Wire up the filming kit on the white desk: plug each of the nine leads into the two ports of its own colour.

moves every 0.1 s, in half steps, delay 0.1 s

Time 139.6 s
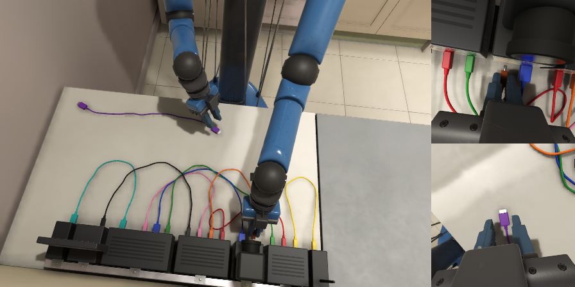C566 R505708360534591475441500419029e474681449 L534713274495590457400500510010e562657374

L498498480
L499498476
R500504500 L499500474
R500516498 L499500478
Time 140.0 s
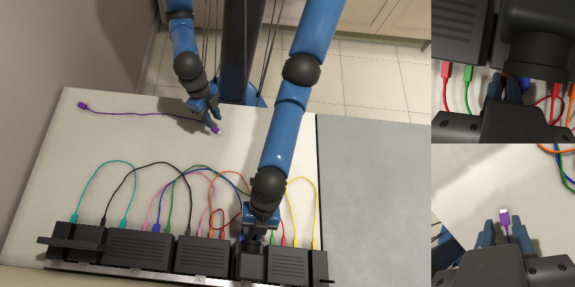C566 R505708360534591475441500419029e474681449 L534713270496591458400500510010e561653370

R501530494 L498500480
R499534492500502498500 L499500492
R499534494 L500500502
R500532496 L502500504
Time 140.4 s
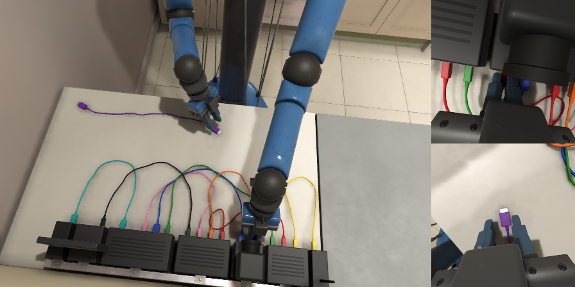C566 R505713361534591475440500420029e474681451 L534713270496591458400500510010e561653370

R500528502 L500498504
R500514504
hold
hold
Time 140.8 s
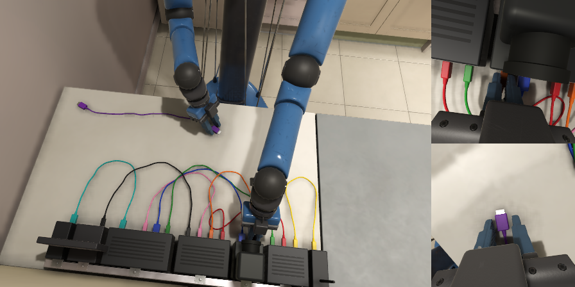C566 R505719360534591475440500420029e473681452 L534713270495590457400500510010e562655371

R500500500500500500471
hold
hold
hold
hold
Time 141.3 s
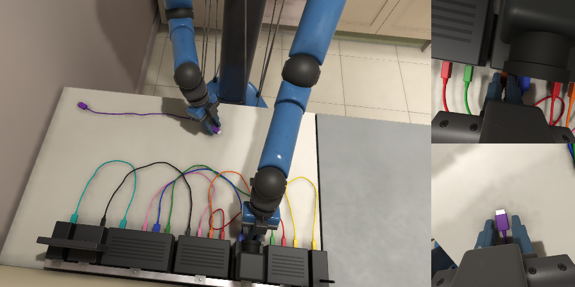C566 R505719360534591475440500420021e473681452 L534713270495590457400500510010e562655371

hold
hold
hold
L500498504500500500510
L500498504500500500506
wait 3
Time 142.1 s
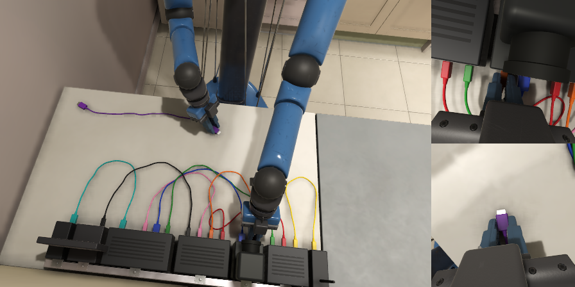C566 R505719360534591475440500420018e473681452 L534713270495590457400500510010e562655372

hold
R500486500 L500486500
R500462498 L500464500
R493444489500506500500 L502446502
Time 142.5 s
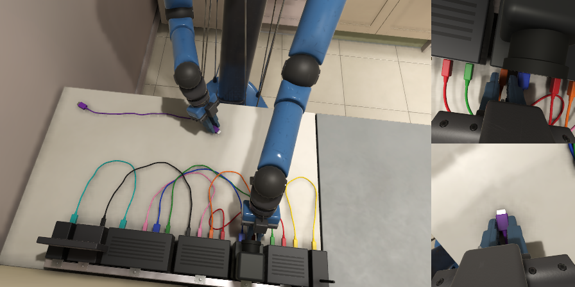C566 R505718360534591475440500420018e474681452 L534712271495590457400500510016e562655372

R481440474500514500500 L502438504
R465442452500522500500 L503440512
R451450432500526500500 L504446521
R445464421500528500500 L507462529
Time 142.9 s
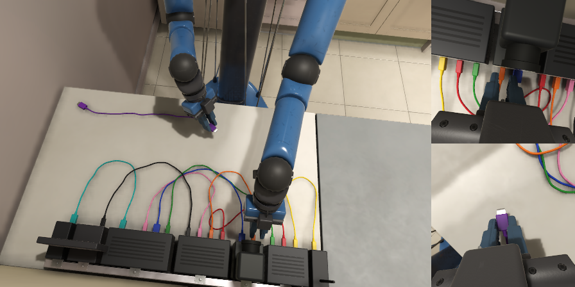C566 R501705354532591472432501426018e475681444 L534699272495590457400500510016e562656373

R441484419500530502500 L508482533
R441496419500530502500 L508496535
R443498419498530500500 L508500535
R441500419498530500500 L510500537
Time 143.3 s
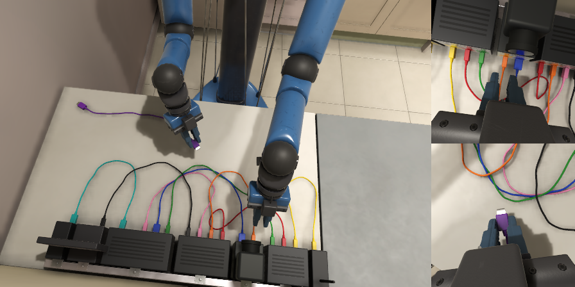C566 R488700336524591466418501443018e474680429 L536694279495590457400500510016e563661378

R441500419498528502500 L510500537
R441500419500528502500 L508500535
R441500419500530500500 L508500535
R441500419498530500500 L508502535
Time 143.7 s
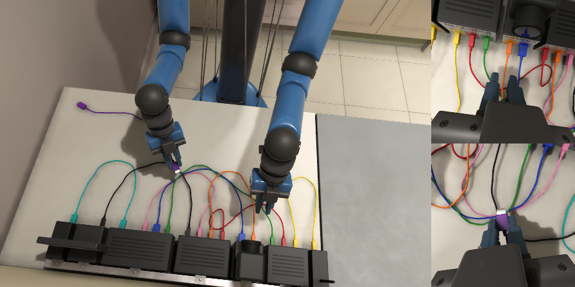C566 R474700318516591461407501463018e472677415 L538694288495590457400500510016e565666385

R443498419498530502500 L508500533
R441498421500530502500 L507500527
R441500419500528500500 L506500519
R445508421498528500500 L503500510
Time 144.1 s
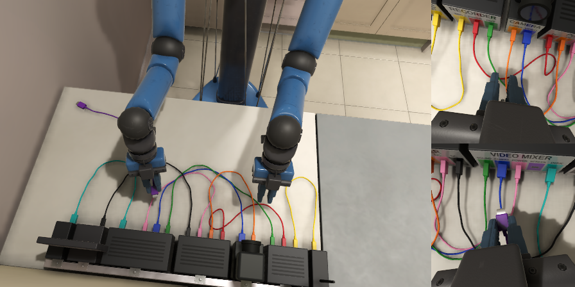C566 R461700300507591458401500485018e468670400 L539694295495590457400500510016e567670390

R450520430498530502500
R462536445498524502500
R478550467500516500500
R491550487500508500500
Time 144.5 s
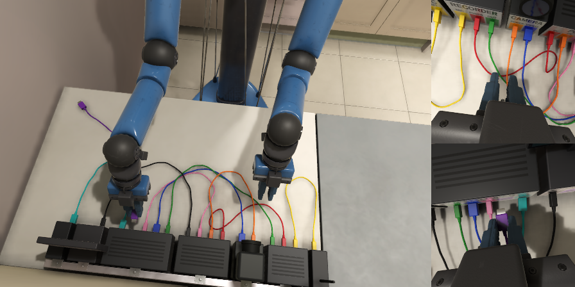C566 R450705284498590457400500506018e465661388 L540694296495590457400500510016e567670391

R498536498
R502520500
hold
hold
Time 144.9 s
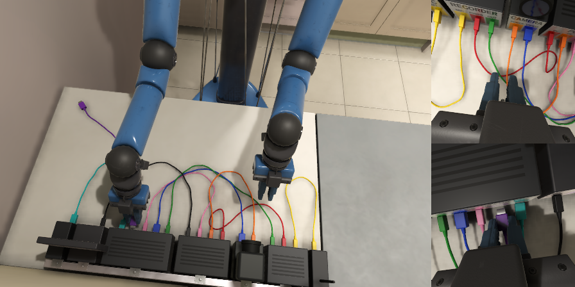C566 R448713282496590457400500510018e464660386 L540694296495590457400500510016e567670391

hold
hold
R501500494
R499500488500502500500
R500498482
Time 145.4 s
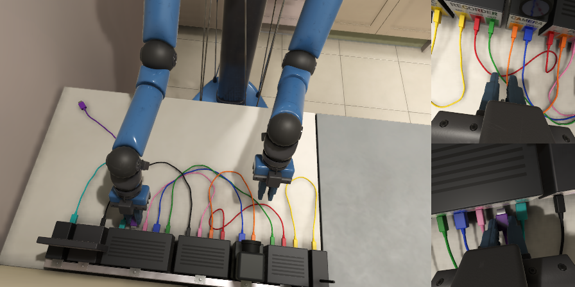C566 R448713282496590458400500509018e464659385 L540694296495590457400500510016e567670391

R500500480
R497500475
R497500475
hold
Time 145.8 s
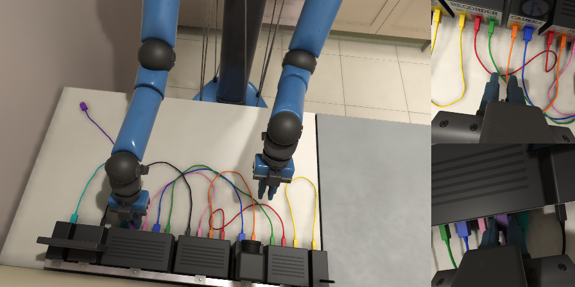C566 R448713279496591458401500510018e464655381 L540694296495590457400500510016e567670391

hold
R499502492
R500502504
R499502506496500502500
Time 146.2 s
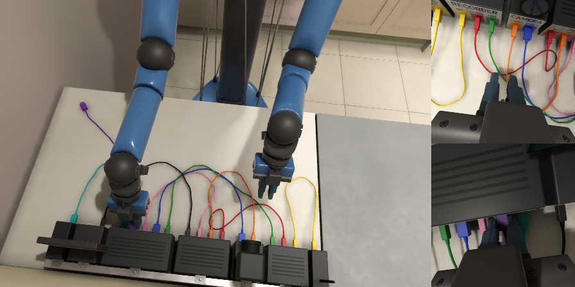C566 R448713279496591459401500510018e464655381 L540694296495590457400500510016e567670391

hold
hold
R502500502
R502500502502500498510
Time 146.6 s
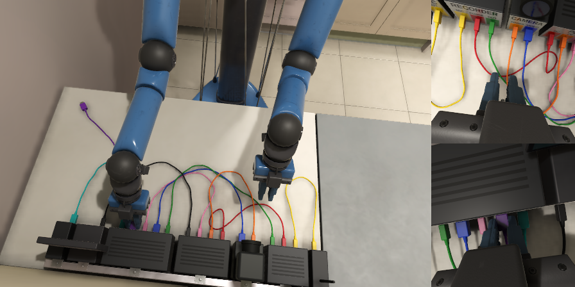C566 R448713279495590457400500510018e464657383 L540694296495590457400500510016e567670391

R502500504502500498506
hold
R500500504500500500500
hold
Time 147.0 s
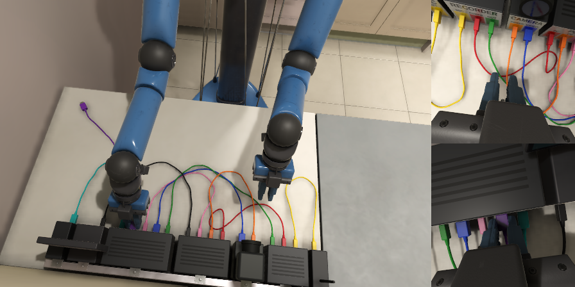C566 R448713279496590457401500510023e464657383 L540694296495590457400500510016e567670391

R500498500
R500496500
R500484500
R500470500
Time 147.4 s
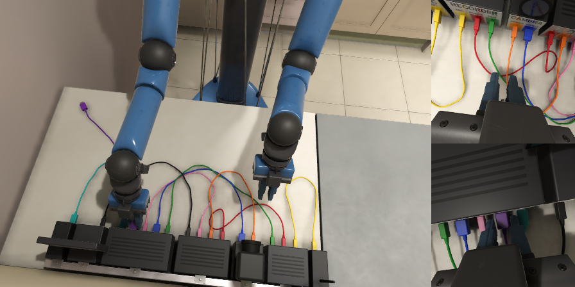C566 R448713279496590457401500510024e464657383 L540694296495590457400500510016e567670391

R497468506500506500500
R492474515500512500509
R484488530500522500500
R475498543500532500500
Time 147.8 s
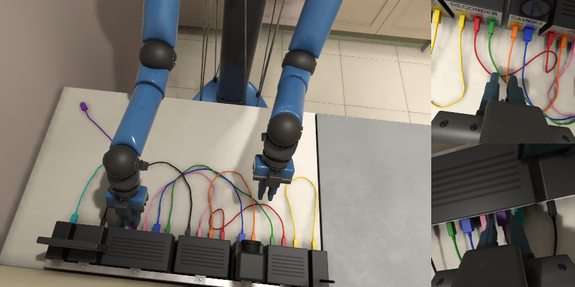C566 R447707281494590457401500515024e464659385 L540694296495590457400500510016e567670391

R470500555500538500500
R465500560502538500500
R465500562502538500500
R465500562500538500500
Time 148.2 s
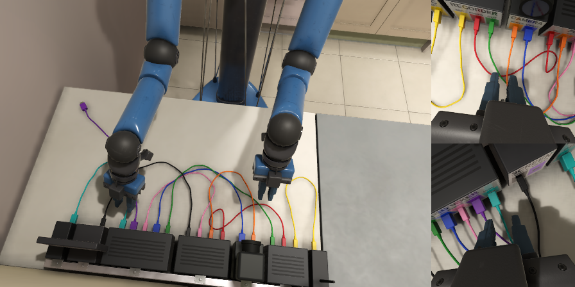C566 R441707292483590461409500541033e465665393 L540694296495590457400500510016e567670391

R463500562500538500500
R463500562500538500500
R465500562502538500500
R465500562502538500500
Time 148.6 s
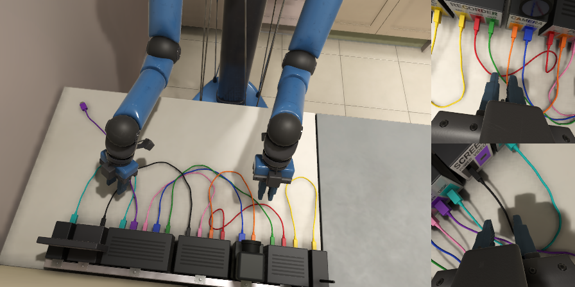C566 R433707306472590467425501566033e466671402 L540694296495590457400500510016e567670391

R465500562500538500500
R465500562500538500500
R465502562502538500500
R464502564502538500500
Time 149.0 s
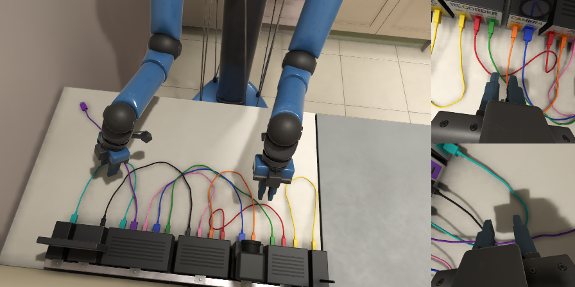C566 R425707320464590477447501585033e466674409 L540694296495590457400500510016e567670391

R465500562500538500500
R463502562500538500500
R465502562502538500500
R465502562502538500500
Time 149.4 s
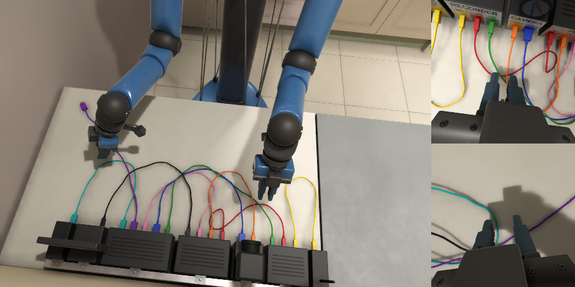C566 R417707335459591488474501597033e465676414 L540694296495590457400500510016e567670391

R465500562500538500500
R465500562500538500500
R465502562500538500500
R465502562502538500500
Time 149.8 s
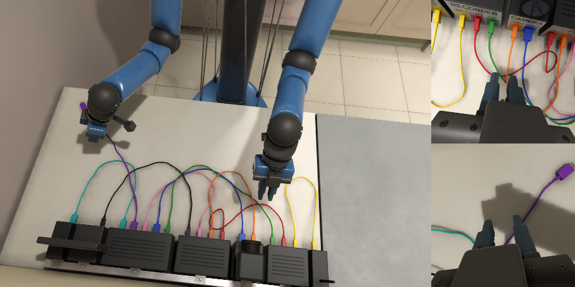C566 R409707349458591501504500600033e464677418 L540694296495590457400500510016e567670391

R465500562502538500500
R465500562500538500500
R465502562500538500500
R465502562500538500500
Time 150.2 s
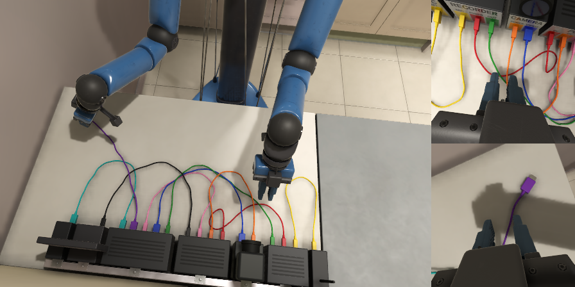C566 R401708363460591514533500594033e462678421 L540694296495590457400500510016e567670391

R465500560502538500500
R470500555502536500500
R477500540500530500500
R485500524500522500500
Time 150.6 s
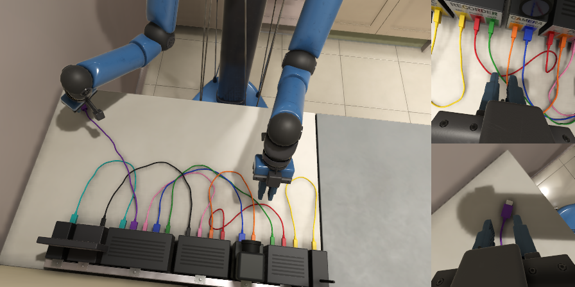C566 R394708376466591525559500581033e459678423 L540694296495590457400500510016e567670391

hold
hold
R500498500500500502500
hold
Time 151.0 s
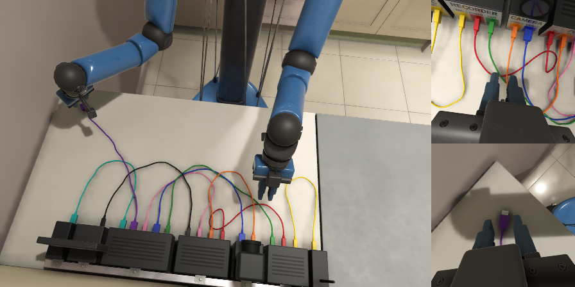C566 R392708379469591528566500575033e458677423 L540694296495590457400500510016e567670391

R500502500500500500500
R500508500
R500516498
R500532498
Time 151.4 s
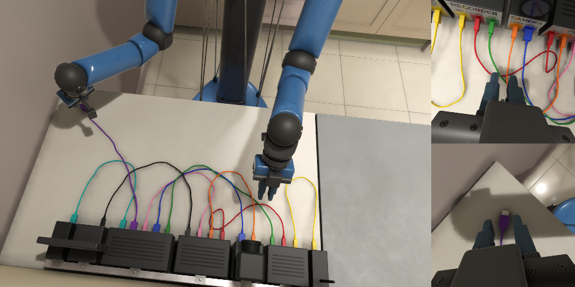C566 R392709379468591528567500574033e458677423 L540694296495590457400500510016e567670391

R500544500
R500538500
R502526500
R502512500
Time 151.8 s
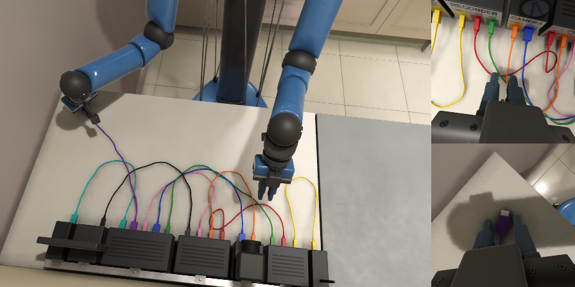C566 R392717379468591528567500575033e459678424 L540694296495590457400500510016e567670391

hold
hold
R500498502500498500467
hold
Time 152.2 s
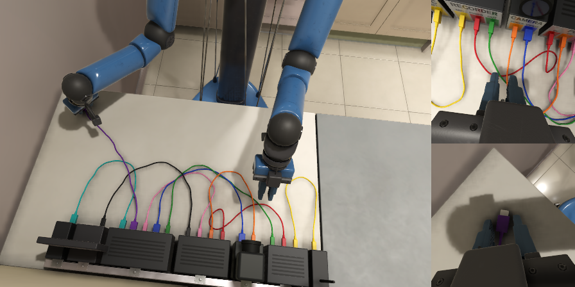C566 R392719379468591528566500575033e459678424 L540694296495590457400500510016e567670391

R500500500
hold
hold
hold
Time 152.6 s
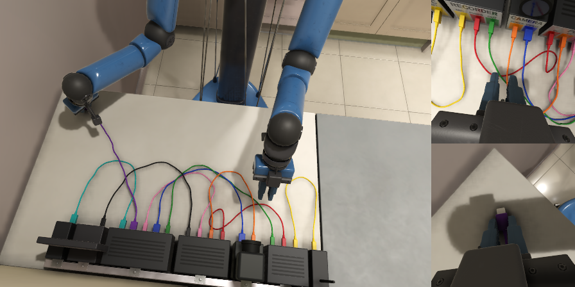C566 R392719379468591528566500575018e459678425 L540694296495590457400500510016e567670391

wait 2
R498474500
R498446498500498500500
R495434487500488500500
R493432477500476500500
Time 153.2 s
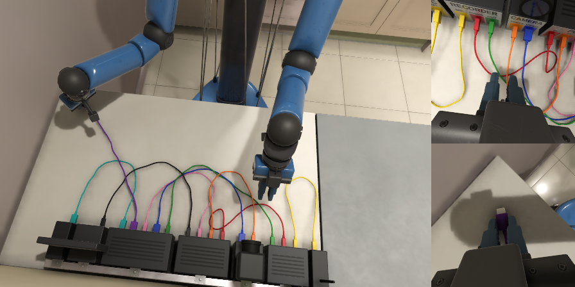C566 R391711378468591527564500576018e459678424 L540694296495590457400500510016e567670391

R488432462500468500500
R485434452502464500500
R486442446502462500500
R488456446500464500500
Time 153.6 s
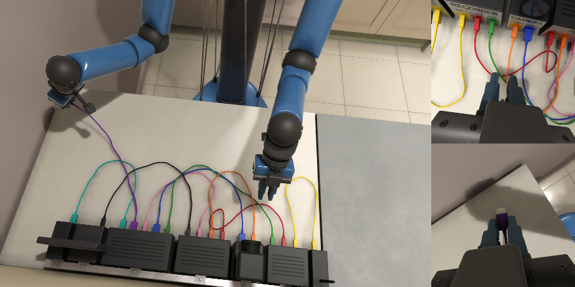C566 R389696369462590519543500590018e455675418 L540694296495590457400500510016e567670391

R488476446498464500500
R488492446500462500500
R492498447500462500500
R494498445498462502500
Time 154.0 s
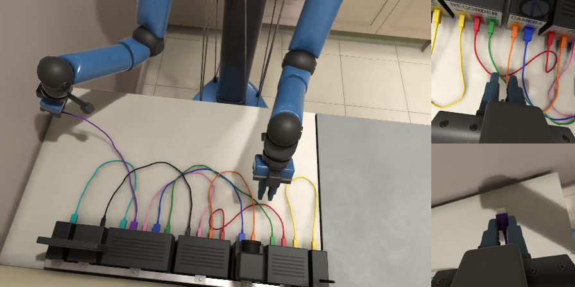C566 R386692357458591507516499599018e452673412 L540694296495590457400500510016e567670391

R498500445498462500500
R500500446500464500500
R504500444500464500500
R508500445500462500500
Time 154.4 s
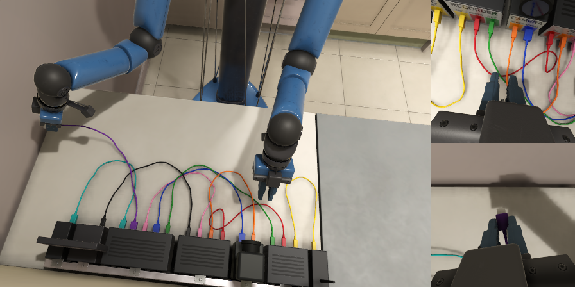C566 R386692345458591495487499599018e451671409 L540694296495590457400500510016e567670391

R510498445498462500500
R515498443498464500500
R519500444500464500500
R521498444500462500500
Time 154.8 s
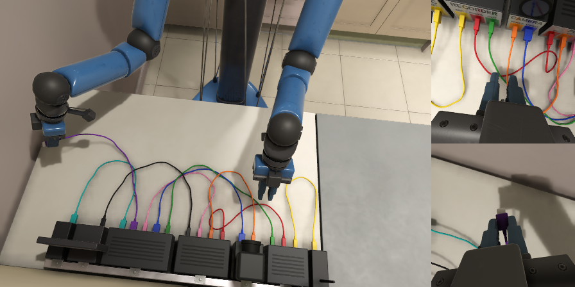C566 R388692332461591483459500591018e450669405 L540694296495590457400500510016e567670391

R525498442498462502500
R529500443498462500500
R533498443500464500500
R535498444500464500500
